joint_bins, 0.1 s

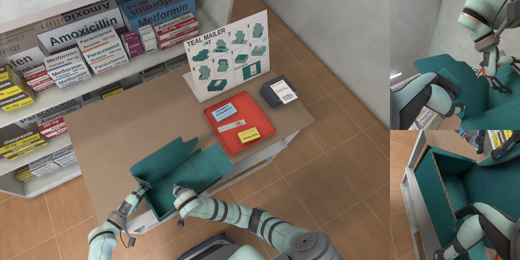R joints 34 5 -37 113 50 -141 71, 421 -42 747, -14 -33 -93, 90 34 -25, 80, tips 14 -7 102, 18 81 106, 3 90 105. L joints 20 36 -16 117 85 -42 -24, 488 95 837, 37 -55 -75, -42 62 -67, 17, tips 12 -24 105, 18 -56 106, 4 -52 104. Torso joints 172. Base. Camera 258 2 1719, 38 -20 -91, -46 -89 0

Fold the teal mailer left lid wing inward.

128 128 128 128 128 128 128 206 128 128 128 128 128 128 128 128 128 127 113 130 132 96 119 152 59 128 128 128 128 128 128 128 128 128 128 128 128 128
